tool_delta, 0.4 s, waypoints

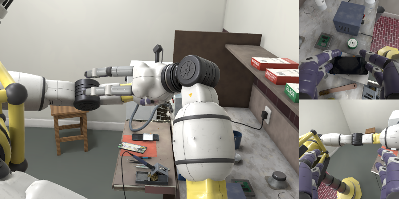R -87 353 973, -66 38 64, 75 34 57, 202, tips 29 -117 235, 29 116 235, -29 116 235, -29 -116 235. L 253 706 1106, 14 83 -53, -97 0 -25, 65, tips 29 48 233, 29 -42 232, -29 -77 235, -29 76 235. Camera 920, 2 37 93, 100 -4 0

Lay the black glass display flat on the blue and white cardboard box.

R500500500 L497502503499500502499t500500500i500500500m500515500r500485500
